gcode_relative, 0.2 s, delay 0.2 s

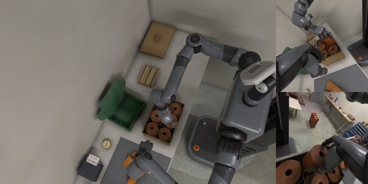R 384 137 179, -2 -8 -100, -62 78 -5, 49, tips 16 4 124, 28 94 126, 6 45 63, -14 42 57. L 421 362 243, 0 -1 -100, -17 99 -1, 26, tips 16 -25 124, 25 -68 125, 6 -68 125, -13 -40 67. Base. Camera 255 445 1468, 27 -29 -92, -91 -39 -14

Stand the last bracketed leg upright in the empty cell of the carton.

T1 G91 G1 X3.8 Y-5.2 Z-15.1 A2.4 B1.5 C-0.5 S33.7
